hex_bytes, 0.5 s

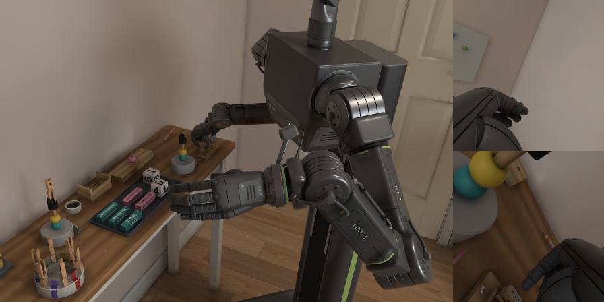R -50 816 1465, 14 94 31, -91 0 42, 10, tips 13 24 104, 13 55 105, 6 37 62, -8 34 55, -18 33 50. L -31 402 595, -75 37 54, 63 17 76, 81, tips 13 10 103, 18 -89 104, 3 -89 105, -11 -90 102, -24 -88 86. Base. Camera 853, 2 49 87, 100 -5 0

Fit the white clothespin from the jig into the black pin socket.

80C7F585D800800800E27800800800800800800800800800800800800800800800800800800800800800000800800800800800800800800800800800800800800800800800800
